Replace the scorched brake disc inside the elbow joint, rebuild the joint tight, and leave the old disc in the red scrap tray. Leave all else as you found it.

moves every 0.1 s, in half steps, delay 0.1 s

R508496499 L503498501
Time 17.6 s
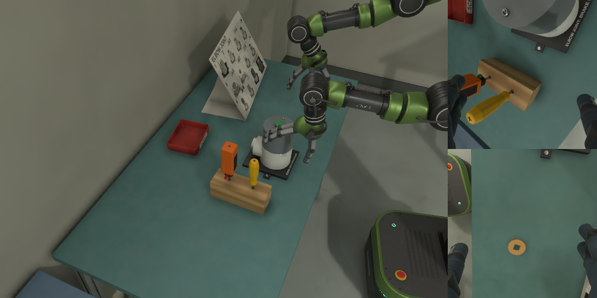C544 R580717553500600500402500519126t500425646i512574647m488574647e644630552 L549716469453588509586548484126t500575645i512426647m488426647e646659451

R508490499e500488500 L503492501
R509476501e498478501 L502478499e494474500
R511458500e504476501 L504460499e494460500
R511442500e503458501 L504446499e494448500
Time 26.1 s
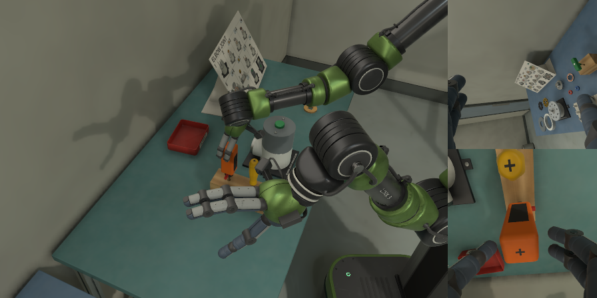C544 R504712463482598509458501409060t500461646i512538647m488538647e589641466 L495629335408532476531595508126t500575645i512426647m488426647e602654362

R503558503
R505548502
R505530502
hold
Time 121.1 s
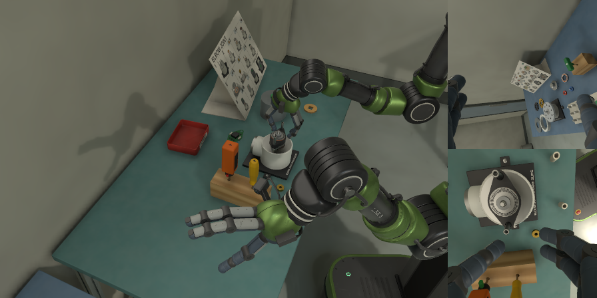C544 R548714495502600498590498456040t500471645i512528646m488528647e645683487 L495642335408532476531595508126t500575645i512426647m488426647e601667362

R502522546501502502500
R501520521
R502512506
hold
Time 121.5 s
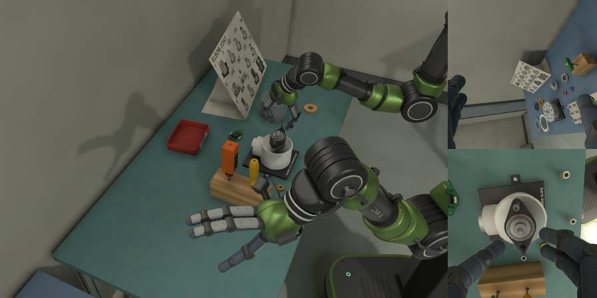C544 R547718503501600498589498455040t500471645i512528646m488528647e646684487 L495642335408532476531595508126t500575645i512426647m488426647e601667362

hold
hold
R501514502
R500528500
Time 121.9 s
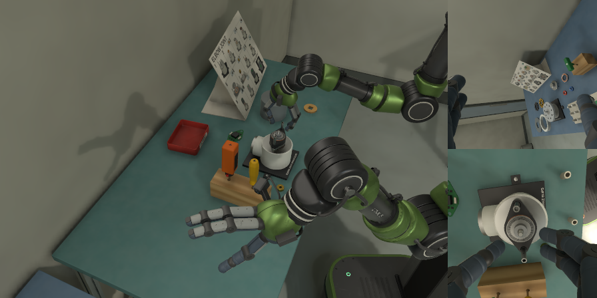C544 R548718503501600499589498455040t500471645i512528646m488528647e646684487 L495642335408532476531595508126t500575645i512426647m488426647e601667362

R500542500502498499500
R502548499
R502544499
R503536501
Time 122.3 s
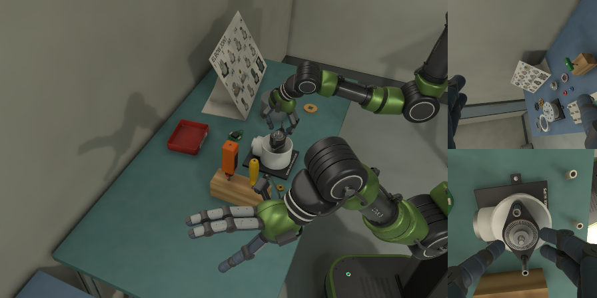C544 R547726503502600500590498456040t500471645i512528646m488528647e647684487 L495642335408532476531595508126t500575645i512426647m488426647e601667362

R503522501
hold
hold
hold
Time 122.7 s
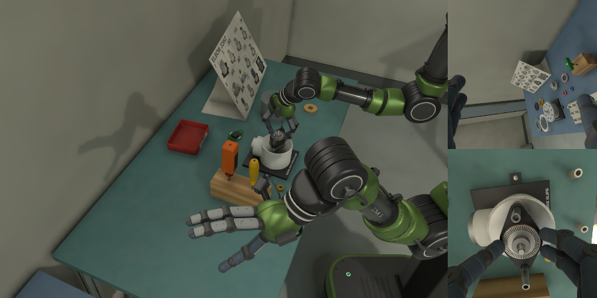C544 R547729503502600500590498456040t500471645i512528646m488528647e648684487 L495642335408532476531595508126t500575645i512426647m488426647e601667362

Rt500504500i500496500m500495500
Ri500495500m500494500
Rt500504500
Rt500504500i500495500m500500499
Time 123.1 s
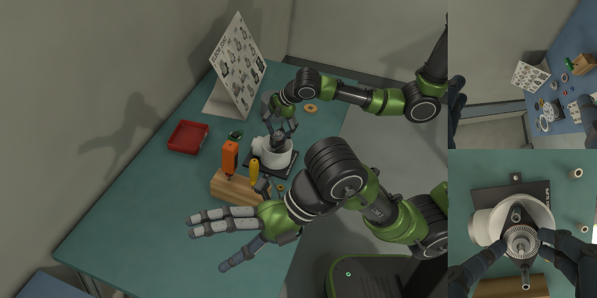C544 R547729503502600500590498456033t500474645i512524646m488525647e648684487 L495642335408532476531595508126t500575645i512426647m488426647e601667362

Rt500504500i500495500
Rt500504500i500495500
Rt500499500i500495500
Rt500504499i500496499m500497500
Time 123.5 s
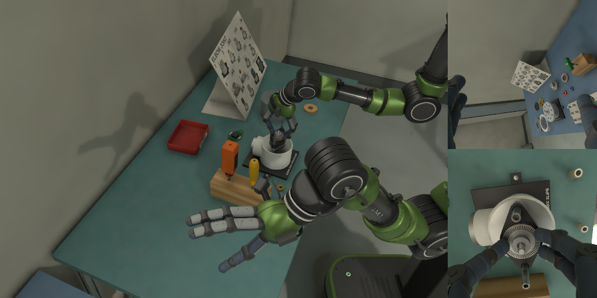C544 R547729503501600500590499456031t500476646i512522647m488526646e648684487 L495642335408532476531595508126t500575645i512426647m488426647e601667362

Rt500512496i500490497m500491498
Rt500520492i500485494m500485496
Rt500522491i500483493m500486495
hold
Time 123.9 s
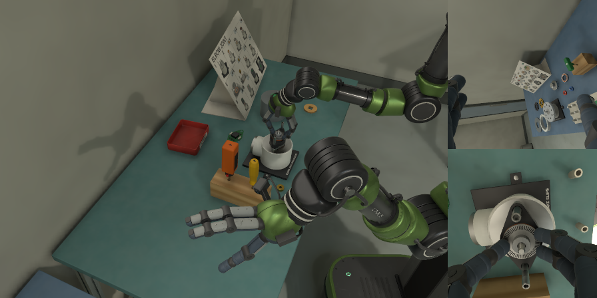C544 R547729503502600500590499456029t500477645i512522647m488523646e648684487 L495642335408532476531595508126t500575645i512426647m488426647e601667362

Rt500521492
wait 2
R502498499
R502496499
R500494500
R501490502
R503480501
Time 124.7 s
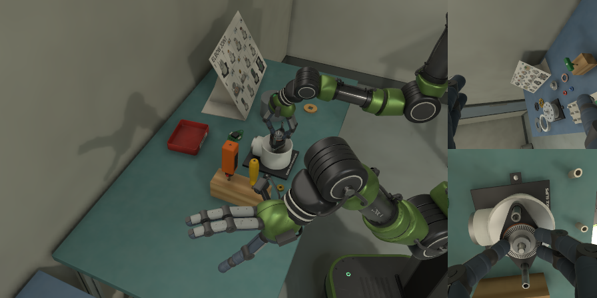C544 R547729503502600500590498456029t500477645i512522647m488523646e648684487 L495642335408532476531595508126t500575645i512426647m488426647e601667362

R503470501
R502464499
R499460498
R491456493
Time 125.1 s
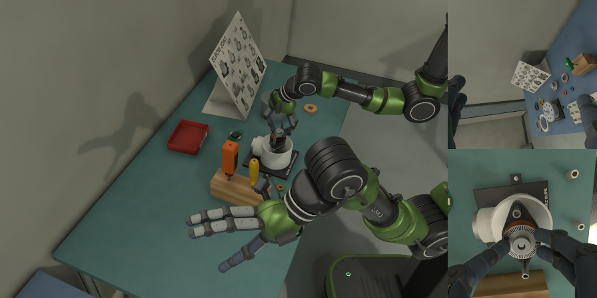C544 R547724503502600500590498456028t500477645i512522647m488523646e647684487 L495642335408532476531595508126t500575645i512426647m488426647e601667362

R476452485
R448462468
R424480453
R409512442500498500500
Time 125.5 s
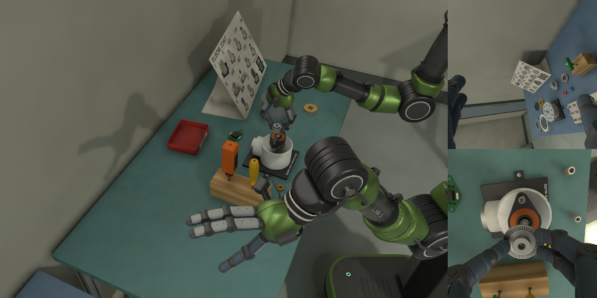C544 R542717499501600500590499456029t500477645i512522647m488524646e638682487 L495642335408532476531595508126t500575645i512426647m488426647e601667362

R404540439
R414570444500498500500
R425590453500498500500
R444608463
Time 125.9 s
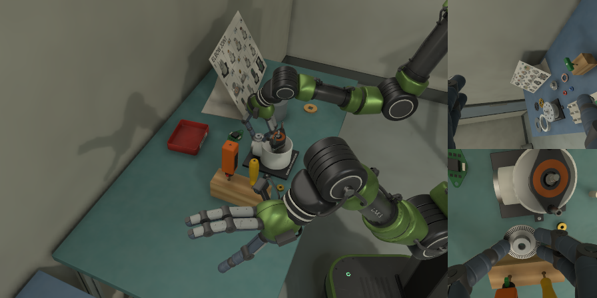C544 R525725489503600500590498457029t500477645i512522647m488524646e625679485 L494642335408532476531595508126t500575645i512426647m488426647e601667362

R458618473499498503500
R472622482499498503500
R483616489
R492598495501498502500
